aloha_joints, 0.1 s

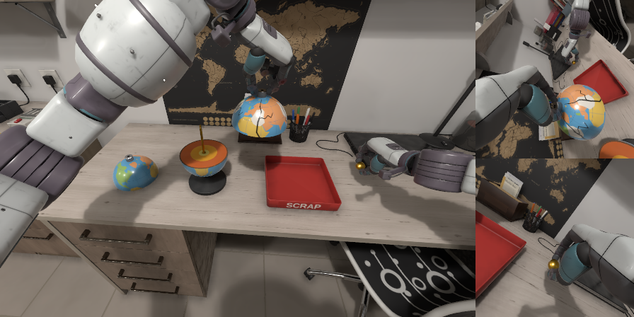R joints 73 94 -59 121 15 -39 85, 681 -536 83, 40 -9 -91, 89 -19 41, 11, tips 21 35 153, 24 78 154, 9 56 78. L joints 114 13 -52 97 71 -84 -25, 739 -171 350, 43 -1 -90, 4 100 1, 8, tips 22 -37 153, 24 -76 154, 9 -55 79. Torso joints 316. Base. Camera 253 -16 527, 76 -14 -63, -18 -98 0
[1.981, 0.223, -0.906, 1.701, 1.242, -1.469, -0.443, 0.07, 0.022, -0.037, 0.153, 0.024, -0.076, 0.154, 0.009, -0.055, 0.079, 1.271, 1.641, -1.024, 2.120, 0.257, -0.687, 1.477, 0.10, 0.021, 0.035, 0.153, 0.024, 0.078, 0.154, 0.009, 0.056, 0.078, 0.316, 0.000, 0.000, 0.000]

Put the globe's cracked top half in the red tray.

[1.940, 0.171, -0.941, 1.688, 1.214, -1.420, -0.473, 0.00, 0.022, -0.052, 0.148, 0.026, -0.062, 0.150, 0.009, -0.055, 0.079, 1.271, 1.642, -1.023, 2.122, 0.257, -0.686, 1.478, 0.00, 0.023, 0.045, 0.151, 0.025, 0.069, 0.152, 0.009, 0.056, 0.078, 0.316, 0.000, 0.000, 0.000]
